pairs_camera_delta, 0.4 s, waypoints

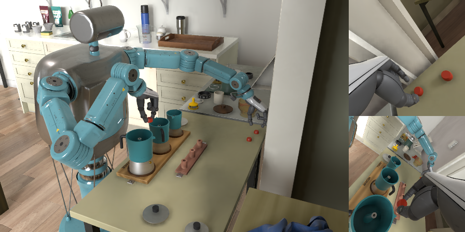R -92 5 1146, 3 90 43, 65 -34 68, 8, tips 15 31 124, 15 63 125, 7 45 63. L 390 38 1486, 2 90 44, -90 -17 40, 23, tips 15 -21 125, 15 -73 125, 6 -44 74. Base. Camera 740, -2 -90 -44

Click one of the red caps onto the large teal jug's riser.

R: position x=-40 y=+45 z=+16 rotation rx=+0.3 ry=-0.3 rz=+0.4 grip=-8 thumb thumb_x=+1 thumb_y=+10 thumb_z=-3 index index_x=+2 index_y=-9 index_z=-2 middle middle_x=+0 middle_y=+0 middle_z=+0 | L: position x=+0 y=+0 z=+0 rotation rx=+0.0 ry=-0.1 rz=+0.1 grip=+1 thumb thumb_x=+0 thumb_y=+0 thumb_z=+0 index index_x=+0 index_y=-1 index_z=+0 middle middle_x=+1 middle_y=+0 middle_z=+0
